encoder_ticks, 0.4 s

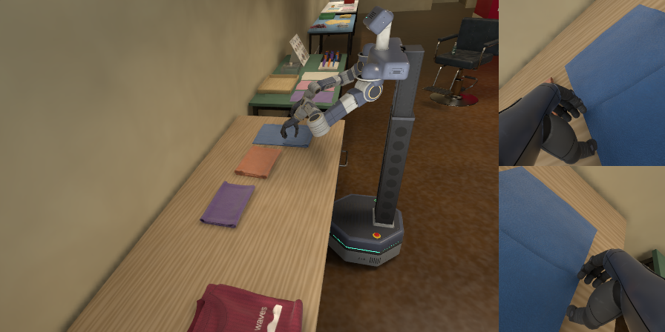R joints 56 59 -98 103 30 -69 55, 497 -183 887, -5 0 -100, 100 0 -5, 44, tips 15 18 125, 21 77 125, 4 76 125, -13 77 122, -28 79 109. L joints 34 65 -99 99 30 -74 74, 498 75 888, -4 -1 -100, -100 0 4, 44, tips 15 -18 124, 21 -76 125, 4 -76 125, -13 -77 122, -28 -79 109. Torso joints 621. Base. Camera 145 1799 1801, 30 -79 -54, -95 -30 -9
2685,2720,932,3223,2394,1268,2671,44,15,18,125,21,77,125,4,76,125,-13,77,122,-28,79,109,2430,2782,920,3170,2391,1209,2895,44,15,-18,124,21,-76,125,4,-76,125,-13,-77,122,-28,-79,109,621,0,0,2048

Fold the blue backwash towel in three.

2844,2661,769,3384,2199,1272,2752,44,15,17,125,21,77,125,4,77,125,-12,76,122,-28,79,110,2481,2729,804,3323,2214,1133,3023,44,15,-17,125,21,-76,125,4,-77,126,-13,-77,122,-28,-79,109,621,0,0,2048
